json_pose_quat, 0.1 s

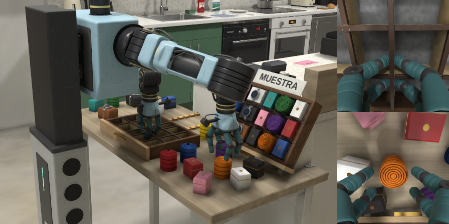R 331 -274 87, 0 0 -100, 0 100 0, 55, tips 19 -36 131, 19 35 131, -19 35 131, -19 -35 131. L 274 84 42, 0 3 -100, -1 -100 -3, 0, tips 19 6 130, 19 -9 131, -19 -8 131, -19 7 130. Base. Camera -555 -1282 662, 53 79 -32, 83 -55 1
{"right": {"position": [0.331, -0.274, 0.087], "rotation": [0.001, 0.000, -1.000, 0.000], "gripper": 0.055, "thumb": [0.019, -0.036, 0.131], "index": [0.019, 0.035, 0.131], "middle": [-0.019, 0.035, 0.131], "ring": [-0.019, -0.035, 0.131]}, "left": {"position": [0.274, 0.084, 0.042], "rotation": [0.017, -1.000, 0.007, 0.000], "gripper": 0.000, "thumb": [0.019, 0.006, 0.130], "index": [0.019, -0.009, 0.131], "middle": [-0.019, -0.008, 0.131], "ring": [-0.019, 0.007, 0.130]}, "base": [0.000, 0.000, 0.000]}

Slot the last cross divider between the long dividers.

{"right": {"index": [0.019, 0.036, 0.131], "middle": [-0.019, 0.036, 0.131], "ring": [-0.019, -0.036, 0.131]}, "left": {"position": [0.274, 0.084, 0.041], "thumb": [0.019, 0.002, 0.128], "index": [0.019, -0.001, 0.127], "middle": [-0.019, 0.000, 0.126], "ring": [-0.019, 0.000, 0.126]}}
